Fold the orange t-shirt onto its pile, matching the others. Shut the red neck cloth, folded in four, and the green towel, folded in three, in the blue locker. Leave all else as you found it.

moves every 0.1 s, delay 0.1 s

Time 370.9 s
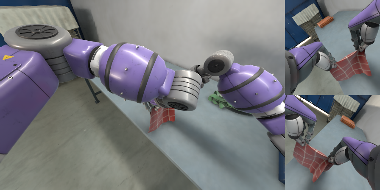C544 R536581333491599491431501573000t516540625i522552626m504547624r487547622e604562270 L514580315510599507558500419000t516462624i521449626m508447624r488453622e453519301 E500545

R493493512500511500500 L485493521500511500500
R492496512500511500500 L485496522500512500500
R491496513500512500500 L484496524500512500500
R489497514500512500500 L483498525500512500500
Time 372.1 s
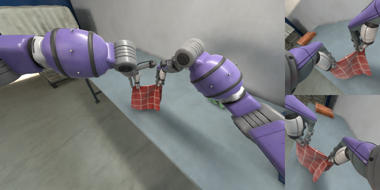C544 R522577351488599496476501597000t516541625i522552626m504547624r487547622e587562285 L494576346512599501510499401000t516462624i521449626m508447624r488453622e421518294 E500545

R486500514500511500500 L484502526500511500500
R488501511500509500500 L486501522500509500500
R492500508501506500500 L490501516500507500500
R496500504 L495501509
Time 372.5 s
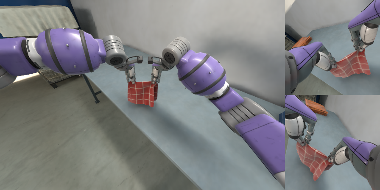C544 R517577357488599498490501600000t516541625i522552626m504546624r487547622e579561289 L488576356512599499496499400000t516462624i521449626m508447624r488453622e417520292 E500545

R499500501500501500500
L500500501501500500500
hold
hold
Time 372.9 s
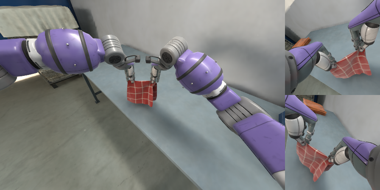C544 R516577357488599498492501600000t516541624i522552626m504546624r487547622e577561290 L488576357512599499494500400000t516462624i521449626m508447624r488453622e416521292 E500545

hold
hold
hold
R501501500
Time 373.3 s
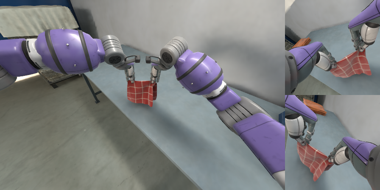C544 R516577357488599498492501600000t516541624i522552626m504546624r487547622e577561290 L488576357512599499494500400000t516462624i521449626m508447624r488453622e416521292 E500545

hold
hold
hold
hold
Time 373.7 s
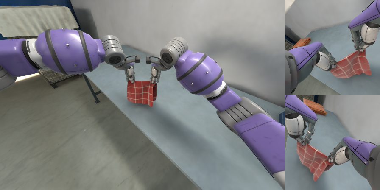C544 R516577357488599498492501600000t516541624i522552626m504546624r487547622e577561290 L488576357512599499494500400000t516462624i521449626m508447624r488453622e416521292 E500545

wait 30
B498499499
B494497496
B488494491
L500499498 B481491487
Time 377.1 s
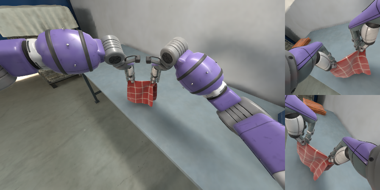C545 R516577357488599498492501600000t516541624i522552626m504546624r487547622e577561290 L488576357512599499494500400000t516462624i521449626m508447624r488453622e417521291 E500545

B475488483
B470486480
B465484476
B459482473
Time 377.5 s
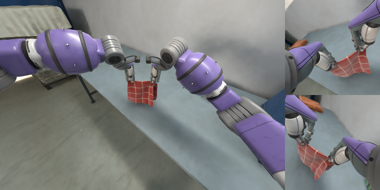C544 R516577357488599498492501600000t516541624i522552626m504546624r487547622e577561290 L487576357512599499494500400000t516462624i521449626m508447624r488453622e416521292 E500545

B455480470
B450477466
B446475463
B444475462
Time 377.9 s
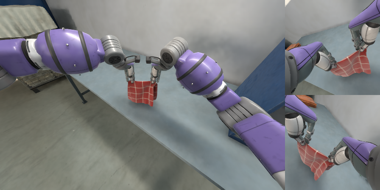C545 R516577357488599498492501600000t516541624i522552626m504546624r487547622e578561289 L487576357512599499494500400000t516462624i521449626m508447624r488453622e417521291 E500545

B439473460
R500499499 B437472458
B435471457
B436472457
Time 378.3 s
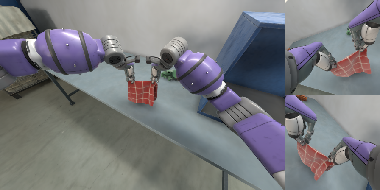C545 R516577357488599498492501600000t516541624i522552626m504546624r487547622e577561290 L487576357512599499494500400000t516462624i521449626m508447624r488453622e416521292 E500545

B435471456
B433471455
B433471455
B434471456
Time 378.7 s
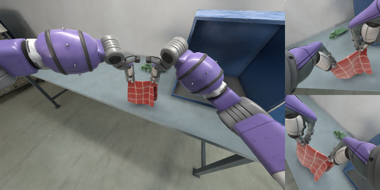C545 R516577357488599498492501600000t516541624i522552626m504546624r487547622e577561289 L487576357512599499494500400000t516462624i521449626m508447624r488453622e416521291 E500545

B437472457
B439473459
B441474460
Lm497511494 B443474462
